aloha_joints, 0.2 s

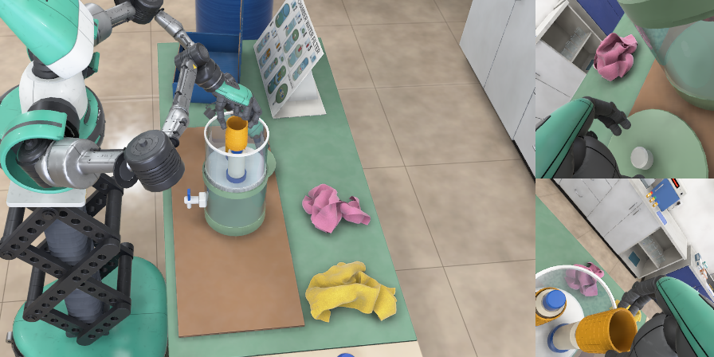R joints 118 31 -95 113 74 -88 71, 455 -33 404, 3 -18 -98, 99 13 1, 49, tips 15 14 124, 24 78 125, 6 78 126, -10 43 57, -22 42 52. L joints 88 55 -117 96 70 -23 18, 512 202 81, 0 0 -100, -81 58 0, 59, tips 15 -10 124, 24 -84 126, 6 -83 125, -9 -40 65, -22 -40 59. Torso joints 319. Base. Camera 347 -1291 1536, 11 68 -72, 99 -10 5
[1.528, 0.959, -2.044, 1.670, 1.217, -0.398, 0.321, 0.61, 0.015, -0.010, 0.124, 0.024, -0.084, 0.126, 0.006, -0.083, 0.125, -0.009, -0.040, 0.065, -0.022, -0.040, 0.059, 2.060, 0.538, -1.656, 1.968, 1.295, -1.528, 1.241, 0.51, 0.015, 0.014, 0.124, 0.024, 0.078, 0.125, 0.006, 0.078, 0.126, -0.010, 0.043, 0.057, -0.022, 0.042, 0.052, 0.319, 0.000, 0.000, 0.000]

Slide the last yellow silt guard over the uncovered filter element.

[1.500, 0.941, -2.046, 1.633, 1.221, -0.371, 0.308, 0.52, 0.015, -0.014, 0.124, 0.024, -0.080, 0.126, 0.006, -0.079, 0.125, -0.010, -0.040, 0.065, -0.022, -0.040, 0.059, 2.037, 0.517, -1.671, 1.951, 1.284, -1.523, 1.242, 0.35, 0.016, 0.026, 0.123, 0.024, 0.073, 0.125, 0.006, 0.073, 0.124, -0.010, 0.043, 0.056, -0.021, 0.042, 0.051, 0.319, 0.000, 0.000, 0.000]
